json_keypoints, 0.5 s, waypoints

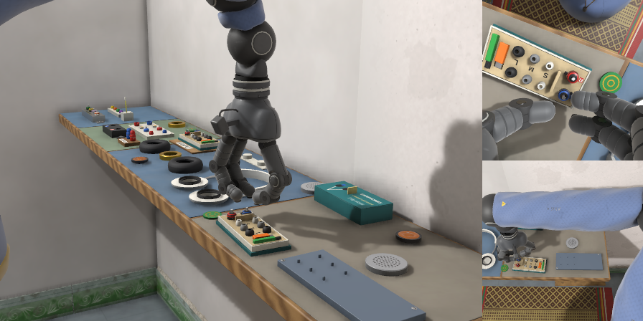R 546 227 42, 0 1 -100, -65 76 0, 16, tips 0 -20 159, 15 19 160, -15 18 161. Camera 473 -696 361, 6 96 -26, 100 -6 0
{"arm": {"points": [545.5, 225.8, 162.3, 557.3, 212.9, 42.2, 533.8, 240.2, 42.3], "thumb": [0.0, -20.0, 158.7], "index": [15.2, 18.5, 160.4], "middle": [-15.2, 18.5, 160.5]}}

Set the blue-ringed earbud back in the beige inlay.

{"arm": {"points": [544.9, 226.5, 142.9, 556.5, 213.7, 22.8, 532.8, 241.0, 23.0], "thumb": [0.0, -20.1, 158.6], "index": [15.2, 18.6, 160.3], "middle": [-15.2, 18.6, 160.4]}}
